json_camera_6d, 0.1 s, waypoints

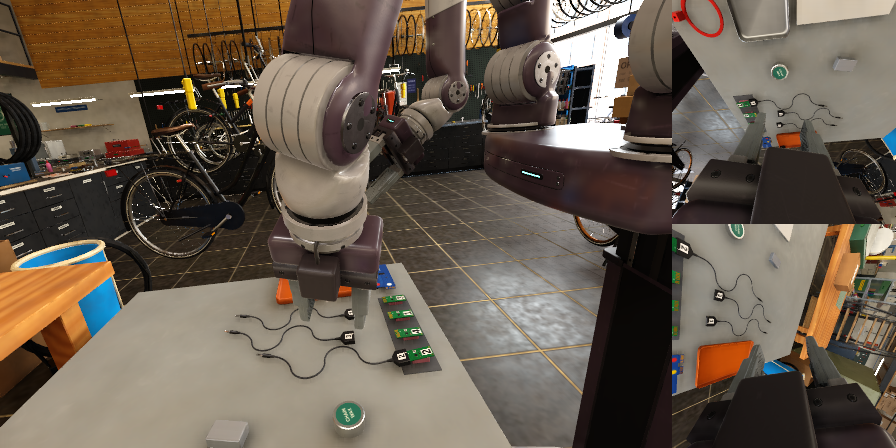R 46 -71 571, -68 73 -3, -54 -53 -66, 60. L -3 95 357, 5 75 66, -98 -9 17, 50. Camera 412, -9 -94 -32
{"right": {"position": [0.046, -0.071, 0.571], "rotation": [0.499, 0.429, -0.753, -0.538, -0.528, -0.657], "gripper": 0.060}, "left": {"position": [-0.003, 0.095, 0.357], "rotation": [-0.190, 0.651, -0.735, -0.981, -0.091, 0.173], "gripper": 0.050}}

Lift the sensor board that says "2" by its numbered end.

{"right": {"position": [0.079, -0.013, 0.558], "rotation": [0.108, 0.121, -0.987, -0.835, -0.528, -0.156], "gripper": 0.060}, "left": {"position": [0.003, 0.111, 0.374], "rotation": [-0.245, 0.657, -0.713, -0.967, -0.115, 0.226], "gripper": 0.050}}
